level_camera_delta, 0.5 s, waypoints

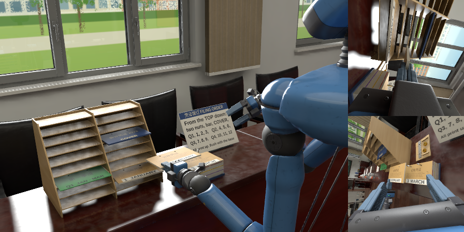R 250 478 1472, -86 51 0, 42 69 59, 94. L -56 609 1274, -58 3 82, -2 -100 2, 5. Base. Camera 1509, -1 30 95, 100 3 0

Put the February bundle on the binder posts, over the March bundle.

R500500500 L590493569501503501495 B500500500
